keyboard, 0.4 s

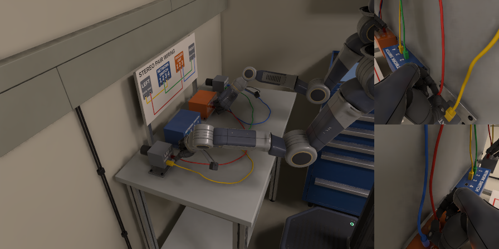R 84 704 1169, -59 62 51, -41 31 -86, 0, tips 20 35 105, 19 55 107, 7 45 63, -10 42 57, -22 42 51. L -104 689 795, -79 60 13, -42 -37 -83, 0, tips 19 -35 105, 19 -54 107, 7 -44 66, -10 -42 58, -22 -41 53. Base. Camera 736, -5 56 83, 100 9 0

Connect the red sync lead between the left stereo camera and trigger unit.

R> d8 s4 thumb -1 -7 4 index -1 9 3 middle 0 0 3 ring 0 0 1 little -1 0 2 L> d7 f2 s4 thumb 1 7 3 index -1 -5 2 ring 1 0 0 little -1 0 0 B 1 0 0.0
